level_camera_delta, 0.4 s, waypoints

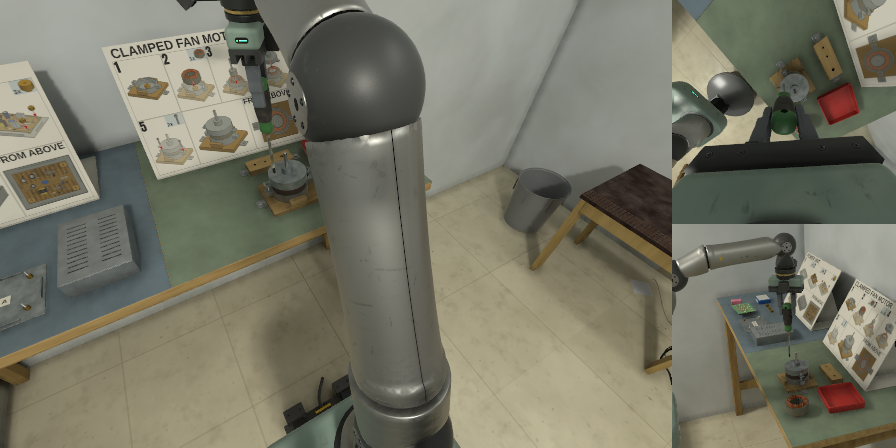R -132 277 563, 0 100 0, 2 0 100, 32. Base. Camera 540, 0 74 67, 100 0 0

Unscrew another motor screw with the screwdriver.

R482501504500586500492 B500500500
